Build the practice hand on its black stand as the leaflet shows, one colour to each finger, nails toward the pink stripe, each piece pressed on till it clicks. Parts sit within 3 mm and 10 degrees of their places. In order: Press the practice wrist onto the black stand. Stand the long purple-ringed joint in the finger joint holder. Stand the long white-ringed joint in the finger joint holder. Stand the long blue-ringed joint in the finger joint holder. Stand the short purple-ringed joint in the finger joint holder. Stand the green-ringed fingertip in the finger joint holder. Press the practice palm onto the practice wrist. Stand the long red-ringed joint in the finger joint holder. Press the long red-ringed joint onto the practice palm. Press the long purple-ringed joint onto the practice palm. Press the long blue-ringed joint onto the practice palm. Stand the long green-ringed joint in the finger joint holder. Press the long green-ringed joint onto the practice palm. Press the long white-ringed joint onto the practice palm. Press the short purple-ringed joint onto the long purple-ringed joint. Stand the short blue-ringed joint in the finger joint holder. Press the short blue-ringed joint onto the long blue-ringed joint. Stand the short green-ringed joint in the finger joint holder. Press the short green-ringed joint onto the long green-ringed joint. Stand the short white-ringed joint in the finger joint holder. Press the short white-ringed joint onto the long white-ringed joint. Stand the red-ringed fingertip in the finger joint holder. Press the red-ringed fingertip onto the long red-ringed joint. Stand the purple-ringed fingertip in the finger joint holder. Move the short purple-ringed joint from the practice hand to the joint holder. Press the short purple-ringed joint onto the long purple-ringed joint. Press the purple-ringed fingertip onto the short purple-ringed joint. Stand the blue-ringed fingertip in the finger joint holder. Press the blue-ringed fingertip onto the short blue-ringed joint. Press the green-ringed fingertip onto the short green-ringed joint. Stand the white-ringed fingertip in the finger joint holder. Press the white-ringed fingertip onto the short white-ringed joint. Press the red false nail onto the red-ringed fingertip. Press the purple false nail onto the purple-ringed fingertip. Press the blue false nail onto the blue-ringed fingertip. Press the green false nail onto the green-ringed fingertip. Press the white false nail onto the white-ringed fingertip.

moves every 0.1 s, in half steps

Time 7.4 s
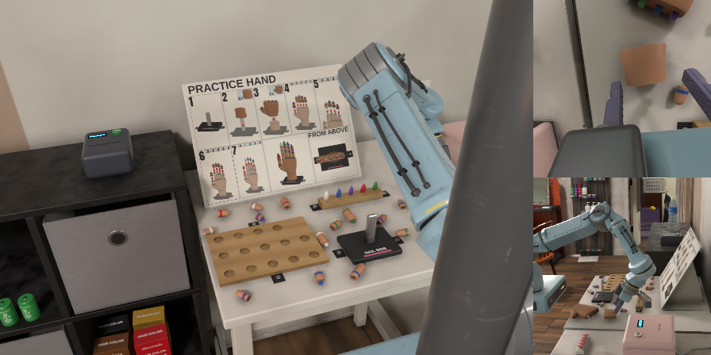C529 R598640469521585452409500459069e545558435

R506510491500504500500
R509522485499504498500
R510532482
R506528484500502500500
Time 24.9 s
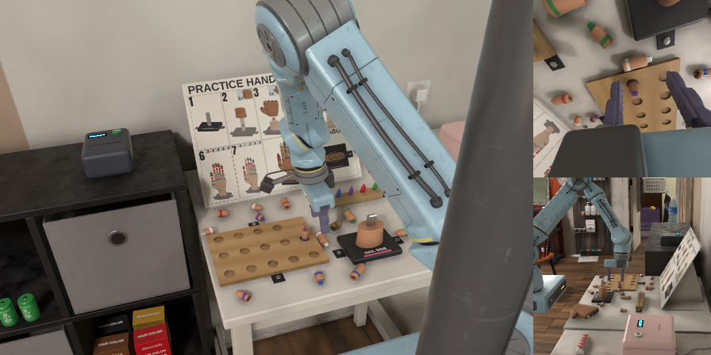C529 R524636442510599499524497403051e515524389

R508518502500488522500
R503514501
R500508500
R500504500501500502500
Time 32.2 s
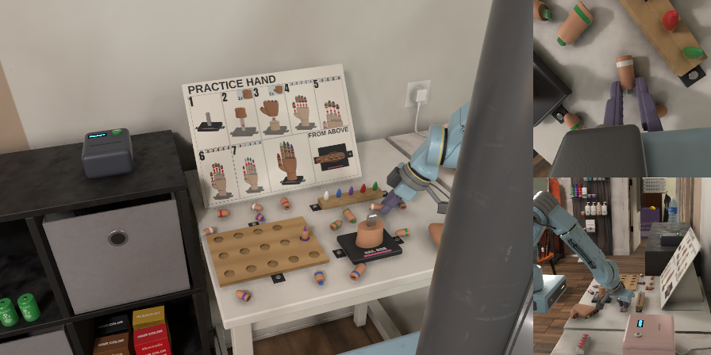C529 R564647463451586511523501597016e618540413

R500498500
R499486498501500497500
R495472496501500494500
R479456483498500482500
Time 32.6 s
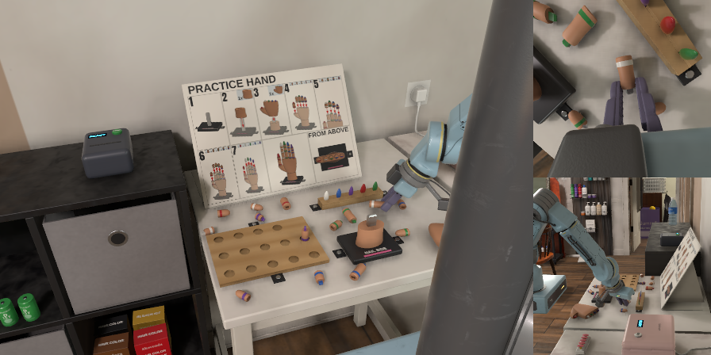C529 R563644462452587511523500597016e616537412

R461446470496498469500
R453460464495496463500
R455484465494498461500e362444490
R457496466494498461500e373464492
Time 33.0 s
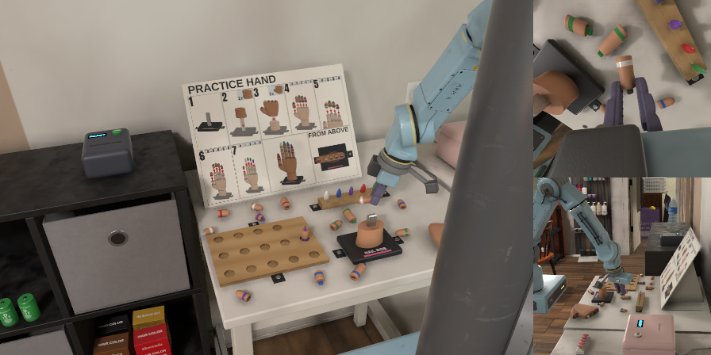C529 R555636455475597507521498598016e589521408

R457496466497498462500e380472488
R458498465495498463500e386480486
R455498465494496461500e391490487
R454500463494496461500e402498489
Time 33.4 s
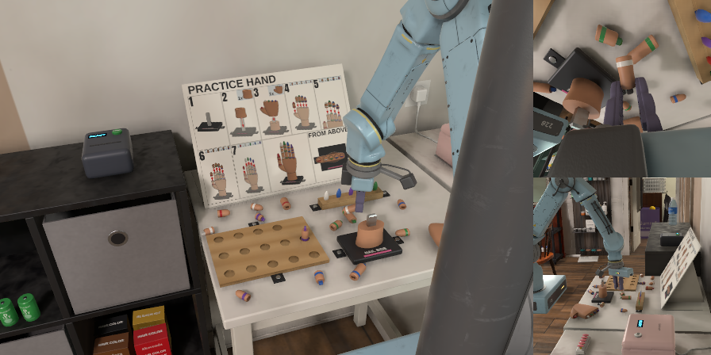C529 R545636447503600503518496598016e565516406

R453500461494498458500e412506493
R444500455493498452500e412516500
R436500449492496443500e402530507
R431500445490496440500e387542507
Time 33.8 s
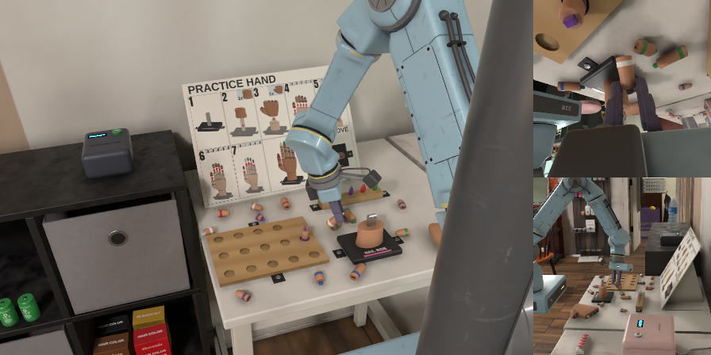C529 R534636438537593499515496599016e545520405

R426500441488496438500
R425500439487496437500
R427502440487498437500
R430502443488498441500
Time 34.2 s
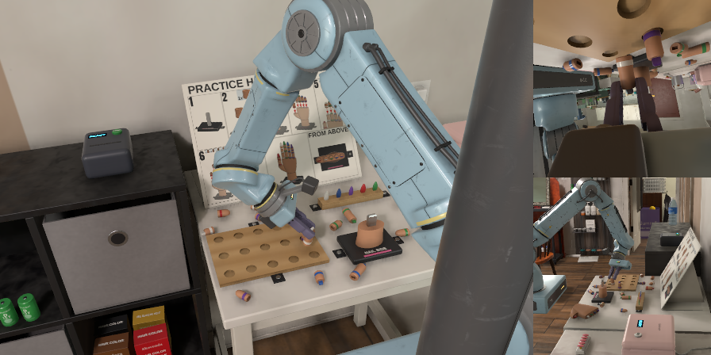C529 R518635425575566493511498599016e518533404

R452502460491498461500
R474502479495500477500
R493500493
R498502497
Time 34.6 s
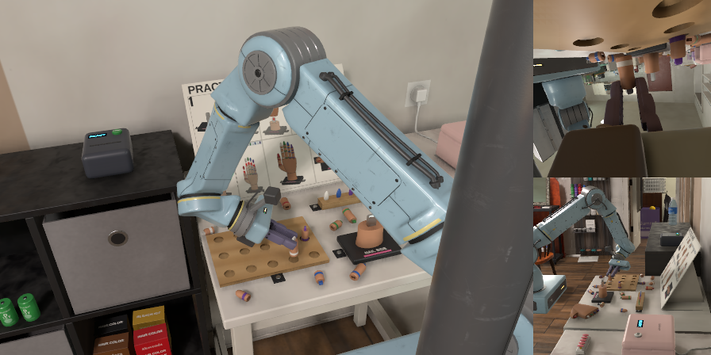C529 R512636419587549491510500600016e506542401

hold
hold
R500502500
R500506500502500499500
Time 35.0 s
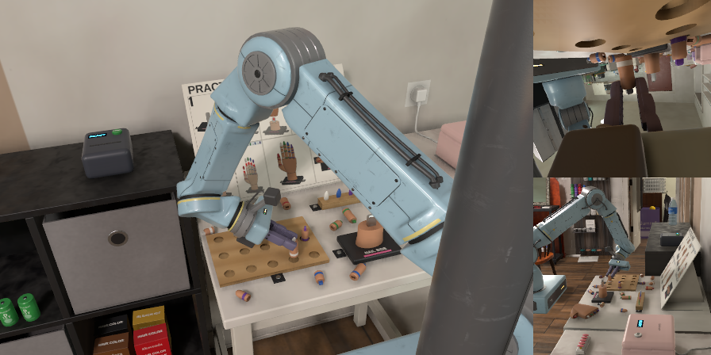C529 R512636419586549491510500600016e506542401

R500512500
R500516500
R500516500
R500512500
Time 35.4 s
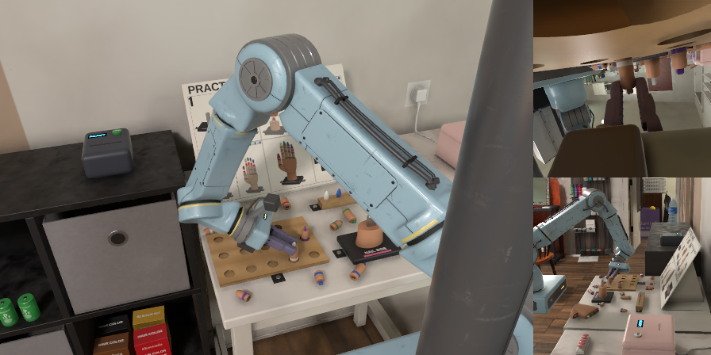C529 R512639419587549492510499600016e505544402

hold
hold
R500500500500500500511
hold
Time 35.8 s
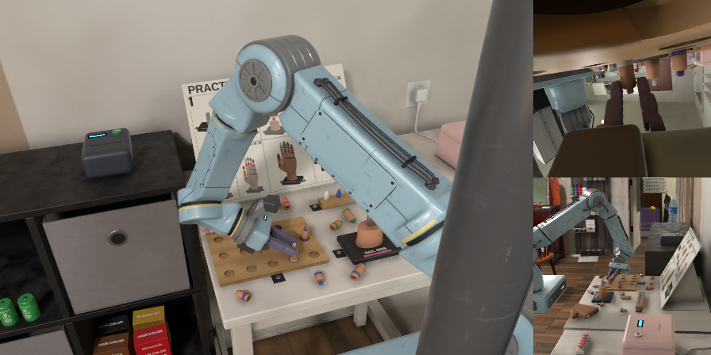C529 R512639419587549492510499600022e505545402

hold
hold
hold
R499500498
R498498494
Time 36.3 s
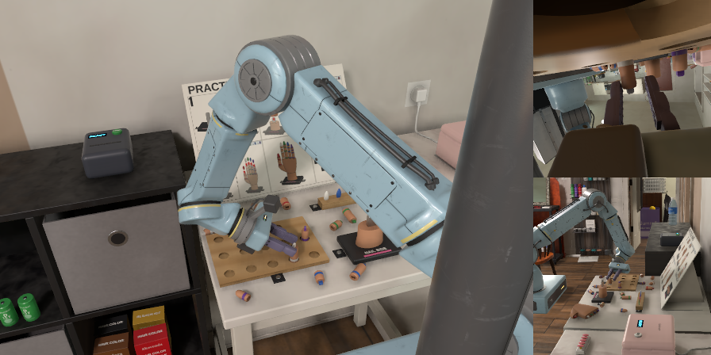C529 R511639419587549492510499600027e505545402

R497490495
R494478499498500501500
R496468501494498506500
R504464499489496517500
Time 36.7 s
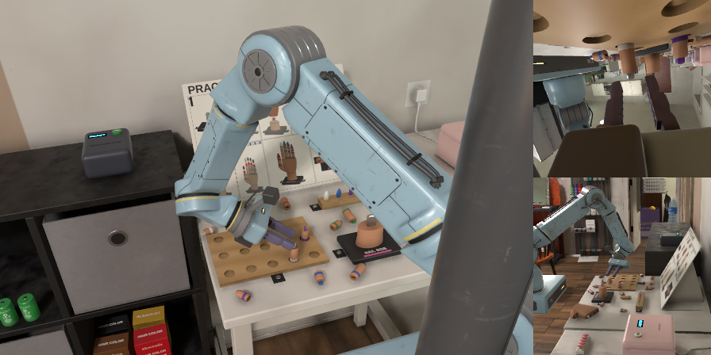C529 R511635418586551491509501600027e506541401

R524474496476490532500
R544490495465484549500
R555498493461478561500
R559500492458472568500e623426499
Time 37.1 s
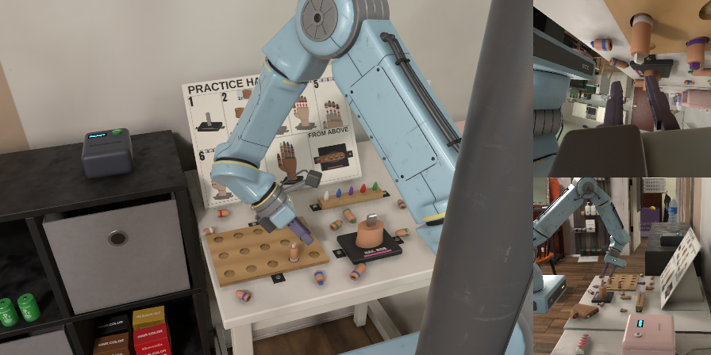C529 R520632417561577484489529595027e526527403

R558500491464470566500e603432478
R554498491470470565500e590442470
R549498494477472560500e580456476
R543500496483476551500
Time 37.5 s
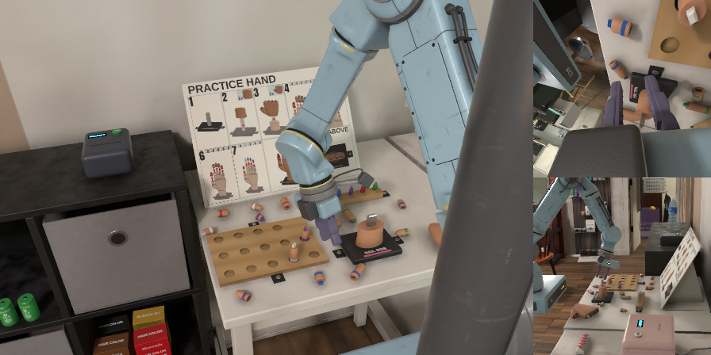C529 R532632415526593476453534582027e546514398

R538500497486478545500
R537502495488478544500
R536506496491480544500
R537508495493478545500e586504511
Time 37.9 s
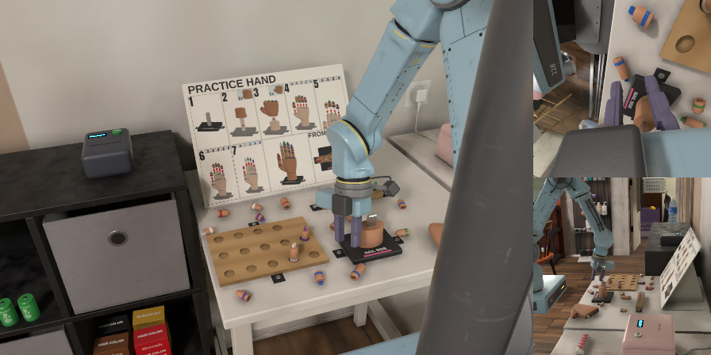C529 R539633414498595470431521570027e565512400

R536512496494478542500e576510515
R532526494495480539500e581524529
R528538496499484534500e583538539
R518532498500492522500e556532531
